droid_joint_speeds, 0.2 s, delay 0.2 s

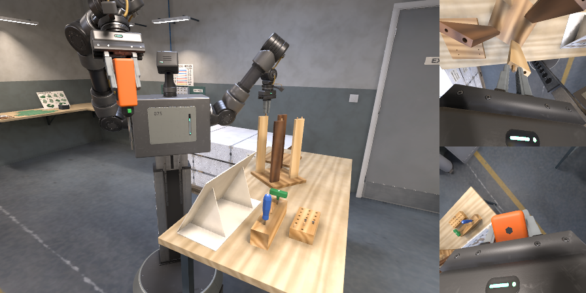R joints 148 5 -125 59 -75 48 127, 614 -142 602, 42 12 -90, 27 -96 0, 42. L joints 158 31 32 123 59 45 -81, -70 565 407, 0 0 -100, 45 -89 0, 15. Torso joints 745. Base. Camera 1234 -88 636, -92 26 -30, 27 96 1

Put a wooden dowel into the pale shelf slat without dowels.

[0.00, 0.00, 0.00, 0.00, 0.00, 0.00, 0.00, 0.71, 0.01, -0.03, -0.02, -0.03, 0.01, 0.05, 0.03, 0.86, 0.000, 0.000, 0.000, 0.00]
